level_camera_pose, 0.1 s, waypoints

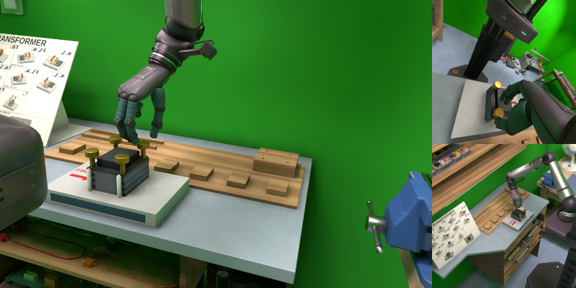R -129 232 665, 0 100 0, -70 0 -71, 33, tips 15 22 124, 24 71 125, 7 71 126, -10 40 66, -22 39 60. Base. Camera 361, 2 34 94, 100 -6 0
R468558416500600500430500429033t500500500i500500500m500500500r500500500l500500500 B500500500

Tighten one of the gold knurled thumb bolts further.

R463556406500600500465500406034t500501500r500500499 B499499500
